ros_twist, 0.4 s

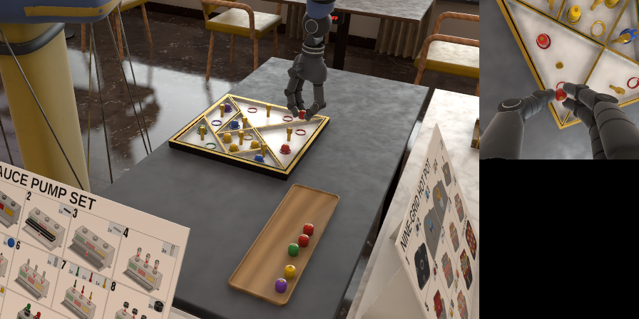R 728 -197 93, -4 3 -100, -66 75 5, 12, tips 0 -18 177, 15 16 178, -15 17 178. Base. Camera 590 -1496 737, -3 85 -53, 100 5 2

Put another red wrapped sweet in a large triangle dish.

twist: {linear: {x: 0.004, y: 0.027, z: -0.055}, angular: {x: 0.00, y: 0.00, z: 0.00}}
gripper: {position: 0.000}
thumb: {thumb_x: 0.000, thumb_y: 0.000, thumb_z: 0.000}
index: {index_x: 0.000, index_y: 0.000, index_z: 0.000}
middle: {middle_x: 0.000, middle_y: 0.000, middle_z: 0.000}
cmd_vel: {linear: {x: 0.000, y: 0.000}, angular: {z: 0.000}}
